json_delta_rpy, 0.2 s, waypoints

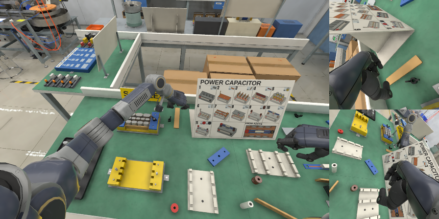R 332 -378 208, 0 0 -100, 41 91 0, 13, tips 17 27 106, 17 66 108, 6 44 74, -10 40 66, -22 40 59. L 605 -7 65, 28 5 -96, -1 100 5, 23, tips 16 -21 106, 17 -73 108, 6 -43 74, -10 -40 66, -21 -39 60. Base. Head 6 50. Camera 110 7 646, 64 7 -77, 11 -99 0

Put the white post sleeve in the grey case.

{"right": {"position": {"x": 0.2, "y": 0.1, "z": 0.0}, "rotation": {"roll": 0.1, "pitch": -0.1, "yaw": 0.0}, "thumb": {"thumb_x": 0.5, "thumb_y": -0.3, "thumb_z": 0.2}, "index": {"index_x": 0.5, "index_y": -0.3, "index_z": -0.3}, "middle": {"middle_x": 0.0, "middle_y": 0.2, "middle_z": -0.1}, "ring": {"ring_x": -0.1, "ring_y": 0.0, "ring_z": -0.6}, "little": {"little_x": 0.2, "little_y": 0.0, "little_z": 0.0}}, "left": {"position": {"x": 10.0, "y": -4.0, "z": -19.0}, "rotation": {"roll": -0.1, "pitch": -0.2, "yaw": 0.0}, "thumb": {"thumb_x": 0.0, "thumb_y": 0.6, "thumb_z": 0.3}, "index": {"index_x": 0.0, "index_y": -0.3, "index_z": 0.1}, "middle": {"middle_x": 0.0, "middle_y": 0.0, "middle_z": 0.2}, "ring": {"ring_x": -0.2, "ring_y": -0.1, "ring_z": 0.4}, "little": {"little_x": 0.2, "little_y": 0.0, "little_z": 0.5}}, "base": {"forward": 0.1, "left": 0.0, "turn_left": 0.0}}
